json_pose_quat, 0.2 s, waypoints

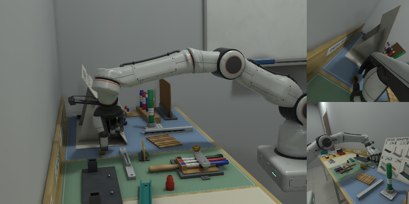R 786 64 21, 0 0 -100, 10 -99 0, 20, tips 24 37 154, 24 96 156, 9 61 106, -14 57 93, -30 55 84. Base. Camera 682 1458 483, -5 -98 -21, -100 6 -3
{"arm": {"position": [0.786, 0.064, 0.021], "rotation": [0.000, -0.999, -0.051, 0.001], "gripper": 0.020, "thumb": [0.024, 0.037, 0.154], "index": [0.024, 0.096, 0.156], "middle": [0.009, 0.061, 0.106], "ring": [-0.014, 0.057, 0.093], "little": [-0.030, 0.055, 0.084]}, "base": [0.000, 0.000, 0.000]}

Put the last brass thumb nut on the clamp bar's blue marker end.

{"arm": {"position": [0.786, 0.064, 0.015], "thumb": [0.024, 0.038, 0.154], "middle": [0.009, 0.062, 0.105]}}
